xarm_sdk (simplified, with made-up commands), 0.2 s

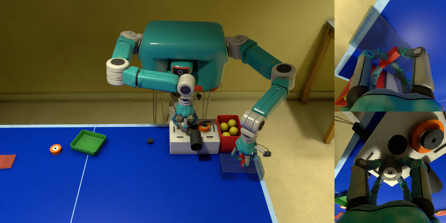R 425 21 878, 0 0 -100, 100 7 0, 43, tips 0 -28 122, 28 0 122, 0 28 122, -28 0 122. L 581 264 839, 1 0 -100, 100 6 1, 49, tips 0 29 122, 14 0 117, 0 -33 122, -9 0 114. Base. Camera 1377 7 1773, -75 -5 -65, -7 100 0
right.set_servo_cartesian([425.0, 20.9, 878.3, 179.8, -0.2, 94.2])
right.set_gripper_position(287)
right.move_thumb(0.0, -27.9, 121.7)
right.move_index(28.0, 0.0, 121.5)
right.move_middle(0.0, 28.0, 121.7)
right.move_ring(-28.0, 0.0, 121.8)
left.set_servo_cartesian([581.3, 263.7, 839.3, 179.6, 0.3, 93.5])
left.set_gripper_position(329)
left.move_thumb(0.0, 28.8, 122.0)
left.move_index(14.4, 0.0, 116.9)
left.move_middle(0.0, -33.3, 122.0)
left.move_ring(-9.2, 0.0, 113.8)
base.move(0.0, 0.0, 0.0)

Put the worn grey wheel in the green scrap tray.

right.set_servo_cartesian([425.7, 15.9, 907.7, 179.8, -0.2, 93.7])
right.set_gripper_position(189)
right.move_thumb(0.0, 1.0, 105.4)
right.move_index(-10.5, 0.0, 97.1)
right.move_middle(0.0, -11.0, 96.2)
right.move_ring(11.0, 0.0, 96.3)
left.set_servo_cartesian([581.2, 263.6, 839.7, 179.5, 0.3, 93.5])
left.set_gripper_position(230)
left.move_thumb(0.0, -2.3, 105.8)
left.move_index(-5.6, -11.0, 103.9)
left.move_middle(-8.0, 17.7, 82.0)
left.move_ring(18.7, -1.0, 76.0)
